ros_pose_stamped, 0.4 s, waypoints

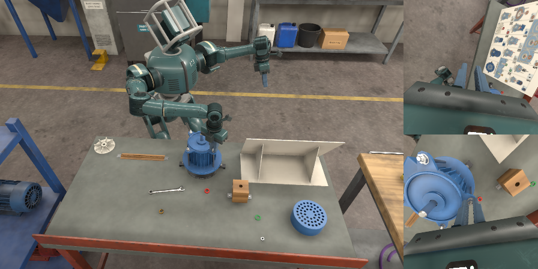R 529 -108 967, 0 0 -100, 95 30 0, 12. L 416 312 1087, 26 6 -96, 76 -63 17, 19. Base. Camera 1162 -621 1839, -59 42 -69, 59 81 -1
right_pose: {position: {x: 0.5287, y: -0.1084, z: 0.9674}, orientation: {x: 0.591, y: 0.807, z: 0.000, w: 0.002}}
right_gripper: {position: 0.0118}
left_pose: {position: {x: 0.4157, y: 0.3116, z: 1.0871}, orientation: {x: 0.892, y: 0.431, z: 0.134, w: 0.029}}
left_gripper: {position: 0.0189}
base: {forward: 0.0000, left: 0.0000, turn_left: 0.000}

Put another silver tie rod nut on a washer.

right_pose: {position: {x: 0.5291, y: -0.1097, z: 0.9655}, orientation: {x: 0.882, y: 0.470, z: 0.000, w: 0.001}}
right_gripper: {position: 0.0000}
left_pose: {position: {x: 0.4156, y: 0.3105, z: 1.0870}, orientation: {x: 0.894, y: 0.429, z: 0.129, w: 0.026}}
base: {forward: 0.0003, left: 0.0003, turn_left: 0.001}
